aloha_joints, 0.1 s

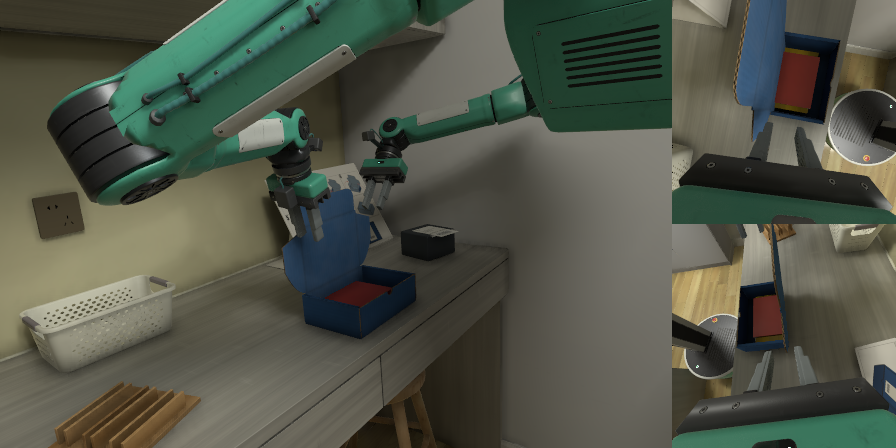R joints 67 30 -79 61 113 -73 -86, 689 -134 206, -18 61 -77, 96 28 0, 31. L joints 55 43 -71 106 64 -72 -18, 573 144 209, 17 -28 -95, -97 -24 -10, 33. Torso joints 781. Base. Camera -140 622 412, 78 -59 -22, -62 -78 -8
[0.957, 0.747, -1.236, 1.850, 1.118, -1.256, -0.322, 0.30, 1.163, 0.515, -1.377, 1.058, 1.968, -1.267, -1.499, 0.28, 0.781, 0.000, 0.000, 0.000]

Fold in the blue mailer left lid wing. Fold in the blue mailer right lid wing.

[0.936, 0.826, -1.166, 1.777, 1.325, -1.195, -0.510, 0.27, 1.163, 0.513, -1.377, 1.054, 1.969, -1.268, -1.501, 0.28, 0.781, 0.000, 0.000, 0.000]
